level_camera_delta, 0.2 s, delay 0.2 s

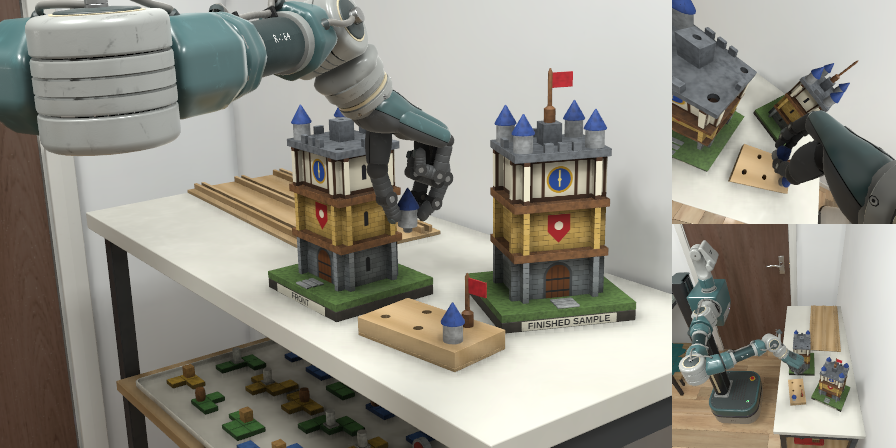R 63 292 1039, 0 100 0, 86 0 51, 14, tips 15 32 124, 23 60 125, 6 61 125, -10 41 57, -22 41 52. Base. Camera 438, -1 28 96, 100 4 0

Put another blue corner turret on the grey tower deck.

R488434580500502500486t500509498i499496499m500495498r500501499l500501499
